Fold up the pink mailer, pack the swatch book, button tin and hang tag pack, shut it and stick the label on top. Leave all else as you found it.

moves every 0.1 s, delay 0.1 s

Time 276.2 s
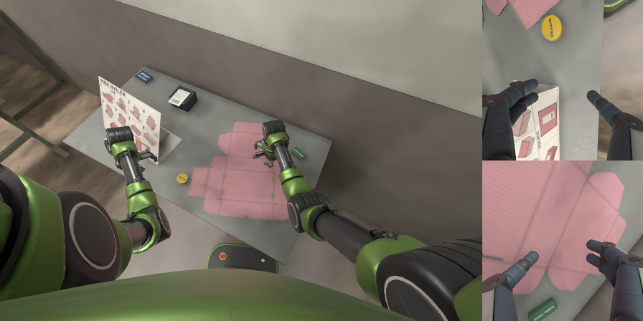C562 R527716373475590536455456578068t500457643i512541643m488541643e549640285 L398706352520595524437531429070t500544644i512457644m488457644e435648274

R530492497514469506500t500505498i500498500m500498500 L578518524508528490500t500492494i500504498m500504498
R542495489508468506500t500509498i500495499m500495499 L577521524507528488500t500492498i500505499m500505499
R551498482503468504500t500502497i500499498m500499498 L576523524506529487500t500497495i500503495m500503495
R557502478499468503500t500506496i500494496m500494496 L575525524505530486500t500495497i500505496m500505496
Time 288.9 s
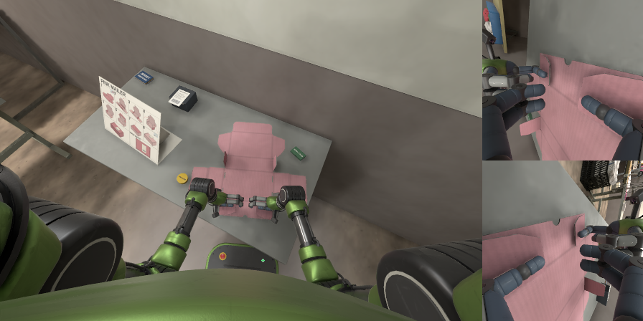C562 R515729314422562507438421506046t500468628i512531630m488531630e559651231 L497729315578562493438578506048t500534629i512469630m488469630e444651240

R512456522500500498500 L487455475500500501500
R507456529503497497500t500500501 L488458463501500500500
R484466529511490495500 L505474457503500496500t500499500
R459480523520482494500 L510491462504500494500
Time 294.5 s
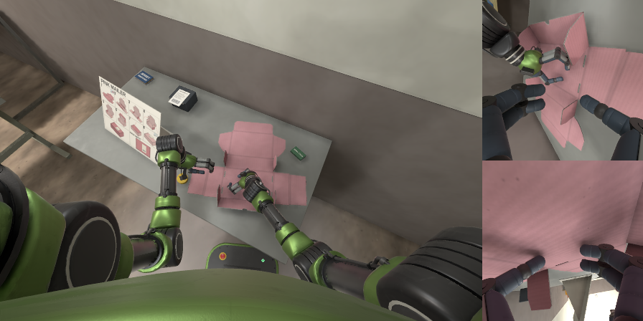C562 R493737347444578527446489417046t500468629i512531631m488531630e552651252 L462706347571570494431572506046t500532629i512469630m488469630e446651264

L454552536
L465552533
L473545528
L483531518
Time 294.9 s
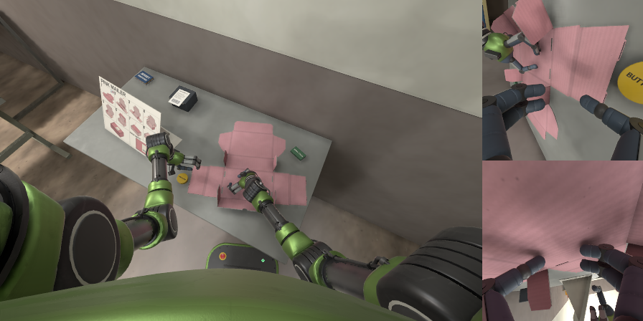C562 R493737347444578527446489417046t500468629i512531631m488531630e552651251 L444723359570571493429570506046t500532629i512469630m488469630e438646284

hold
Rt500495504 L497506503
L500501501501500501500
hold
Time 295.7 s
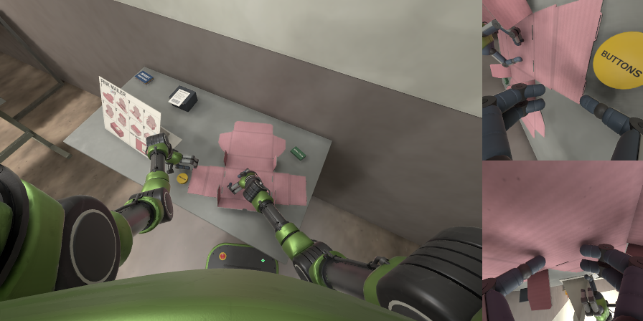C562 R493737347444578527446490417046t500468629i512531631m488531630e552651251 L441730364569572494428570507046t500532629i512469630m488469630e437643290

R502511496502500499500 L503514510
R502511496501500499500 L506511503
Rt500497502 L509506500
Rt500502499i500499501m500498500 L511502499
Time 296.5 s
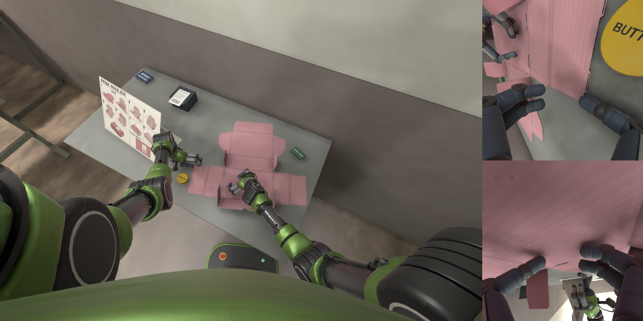C562 R492737347445578530445494417042t500470629i512530627m488528630e552651251 L445734368569572492428569508045t500531628i512469630m488469630e437640297

Rt500500501i500499503 L504488498
Ri500500504m500502501 L502493499t500499501
Rt500498502 L500500499
Rm500502500 L496505499t500496499
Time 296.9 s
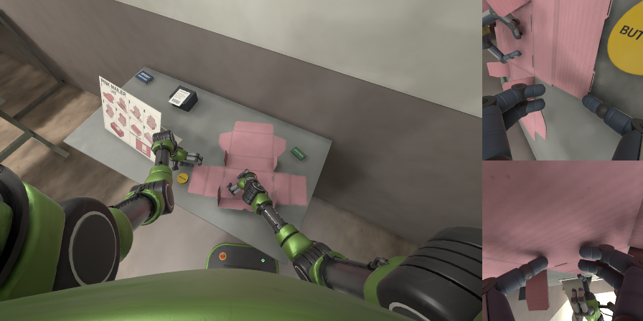C562 R492737347445578529445493416040t500472628i512530627m488528630e552651251 L446731367569572492428569508050t500536631i512469630m488469630e438641294

Rt500497501i500501503 L493507500t500496499
L493507500
L496506501
Ri500501504 L502504499
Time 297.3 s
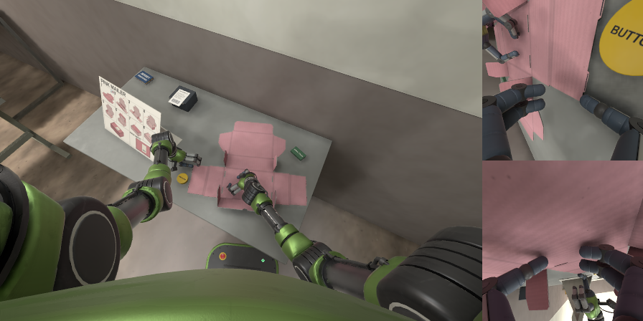C562 R492737347445578529445493416041t500472628i512530627m488530630e552651251 L444733368569572492429570508046t500532630i512469630m488469630e436640297

L506503499t500502500
Rt500497502 L509501498
L509500498t500504501
R505509497 L507499498
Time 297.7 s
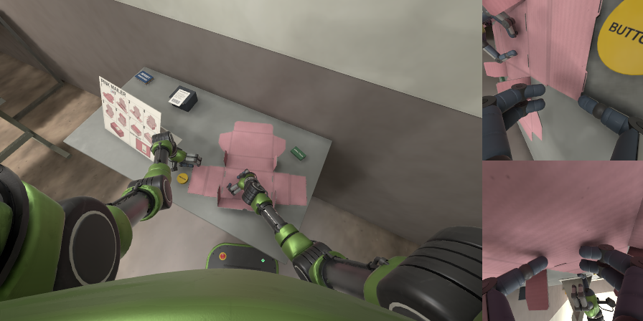C562 R492737347445578529446493416041t500472628i512529627m488530630e552651251 L444734368569572492428569508044t500530628i512469630m488469630e437639297

L506497498
L505494498t500502501
L504491498t500501501
L504492498
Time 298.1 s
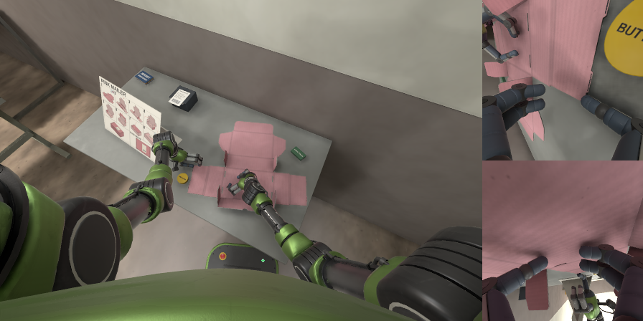C562 R492737347445578529445493416041t500472628i512529627m488530630e552651251 L445733368569572493428569508048t500534629i512469630m488469630e437640296

L503494498
Lt500497500
hold
Lt500496500
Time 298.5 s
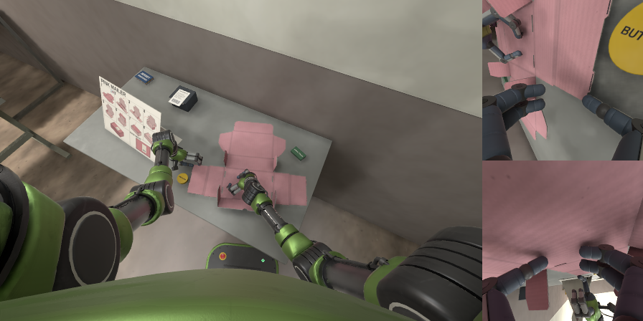C562 R492737347445578529445493416041t500472628i512529627m488530630e552651251 L446731367569572493428569508049t500536630i512469630m488469630e438641294

Lt500495500
L504496499
L505488498t500495499
L508479498t500495499
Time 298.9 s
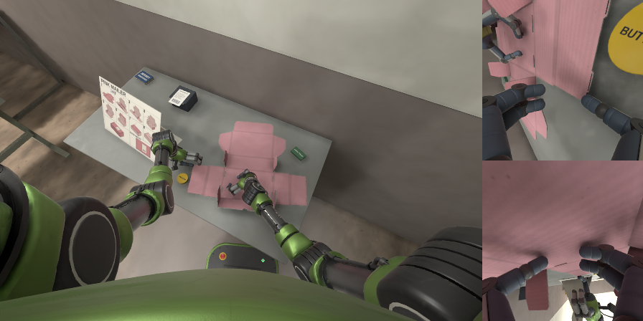C562 R492737347445578529445493416041t500472628i512529627m488530630e552651251 L445730367569572493428569508048t500534630i512469630m488469630e438641294

L510472497t500495499
L514467497
L517465497
L520464496
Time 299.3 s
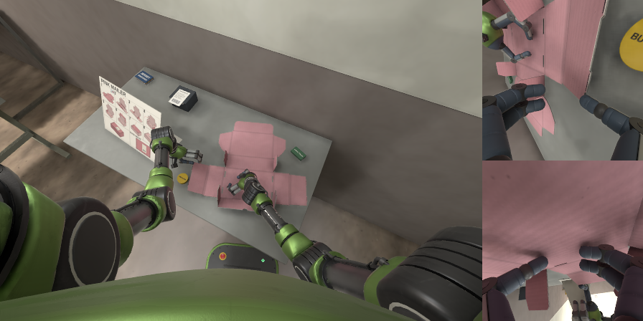C562 R492737347445578529445493416041t500472628i512529627m488530630e552651251 L447722367569572493428569508045t500532629i512469630m488469630e440644290

L524464496
L530463495
L536463495
L545464494t500499500
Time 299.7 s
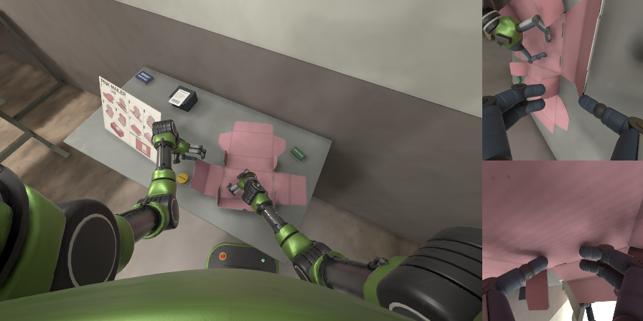C562 R492737347445578529445493416041t500472628i512529627m488530630e552651251 L455709366569572493428569508044t500530629i512469630m488469630e443646284

L555466493
L565473491t500501500
L574483490
L564491496502500498500t500502501
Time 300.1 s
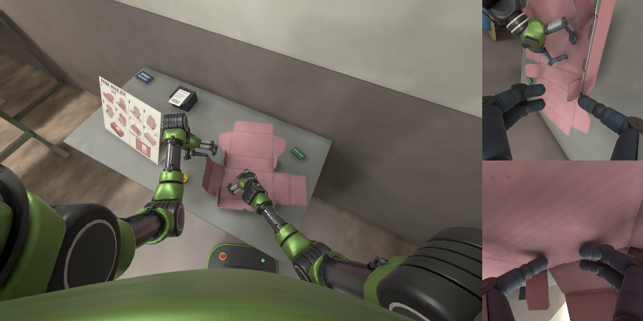C562 R492737347445578529445493416041t500472628i512529627m488530630e552651251 L470699365568573493428569508043t500529629i512469630m488469630e447647282

L538495507507500495500t500502501
L514505522510500492500t500502501
L502521535511501491500
L503535543510501492500
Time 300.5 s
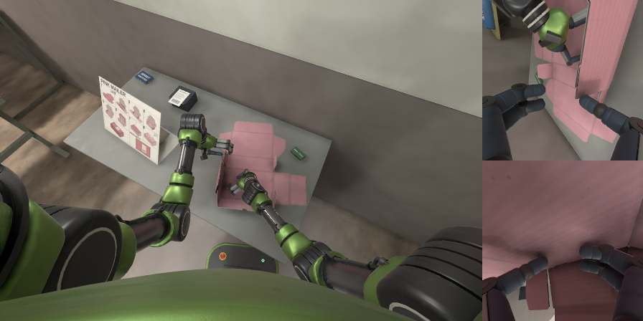C562 R492737347445578529446493416041t500472628i512529627m488530630e552651251 L485697366571570497431571512045t500532630i512469630m488469630e449647280

L511542547508500494500
L519543545505500496500
L527542541
L525539529
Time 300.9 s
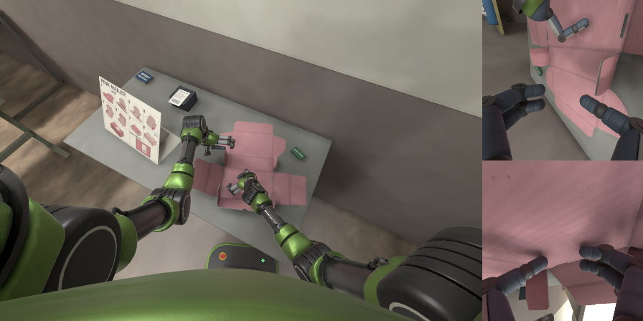C562 R492737347445578529445493416041t500472628i512529627m488530630e552651251 L488710381577564502437575520046t500532630i512469630m488469630e450643293

L518536515501499500500
L509528504
L503517499
hold
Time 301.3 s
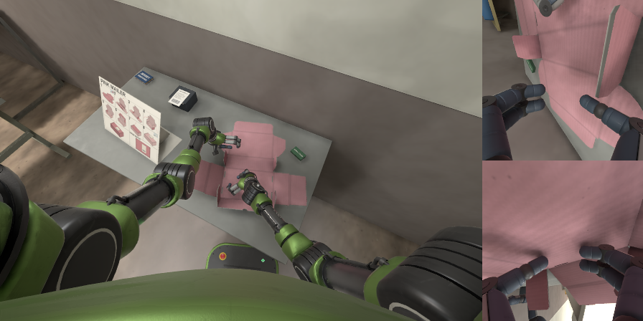C562 R492737347445578529445493416041t500472628i512530627m488530630e552651251 L494722388578563502438576520046t500532630i512469630m488469630e453634307

hold
hold
hold
hold
L499498494
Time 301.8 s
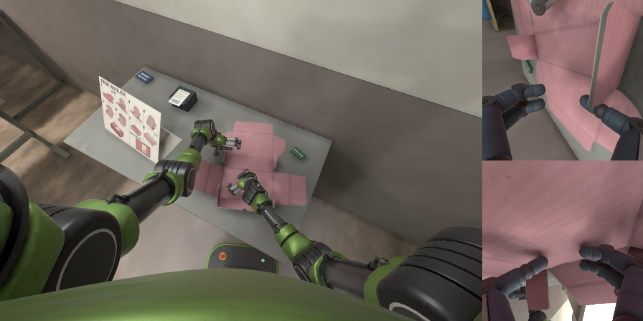C562 R492737347445578529445493416041t500472628i512530627m488530630e552651251 L494724388577563503438575520046t500532630i512469630m488469630e454633308

L497495488
L496490483
L497484481
L497480476
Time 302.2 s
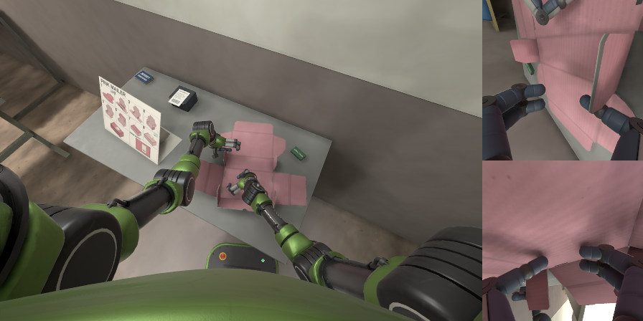C562 R492737347445578529445493416041t500472628i512530627m488530630e552651251 L493722385577563503437575520046t500532630i512469630m488469630e453637302

L497479470
L496480464
L496483458t500499499
L496489454
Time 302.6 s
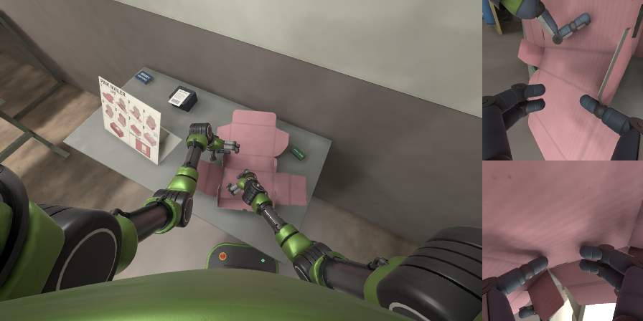C562 R492737347445578529446493416041t500472628i512530627m488530630e552651250 L492714376577564503437575522046t500532630i512469630m488469630e451644289

L496496452
L496502454t500501500
L496508458t500502501
L497513467
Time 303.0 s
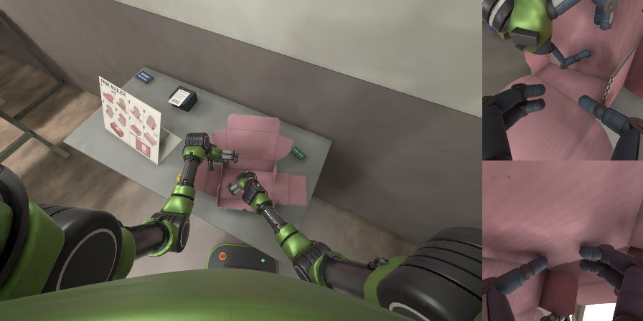C562 R492737347445578529446493416041t500472628i512529627m488530630e552651251 L491712362577564503437575521044t500530628i512469630m488469630e450649273

L498515476t500503501
L499513486
hold
Lt500506502
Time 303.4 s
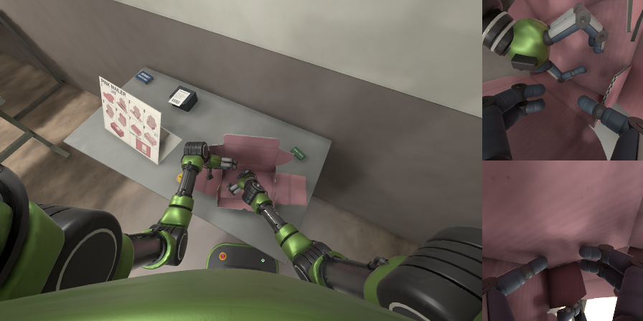C562 R492737347445578529445493416041t500471628i512529627m488530630e552651252 L490715356577564504437574522042t500528628i512469630m488469630e449651266

Lt500507503
Lt500509503
Lt500510504
hold
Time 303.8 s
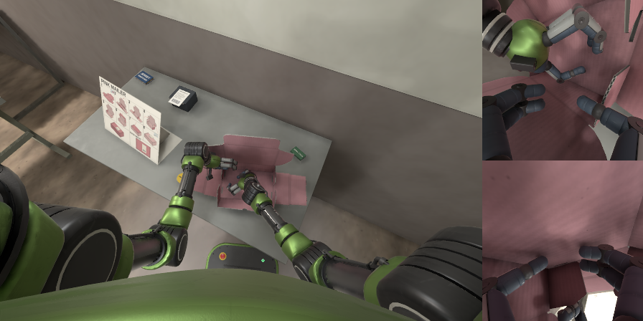C562 R492737347445578529445493416041t500472628i512529627m488530630e552651252 L490715355576565504436574522042t500528627i512469630m488469630e449651265

R505502497 Lt500511504
R506491497 Lt500512504
R512481493499504498500
R520472489498510497500t500498500m500501500 Lt500513504
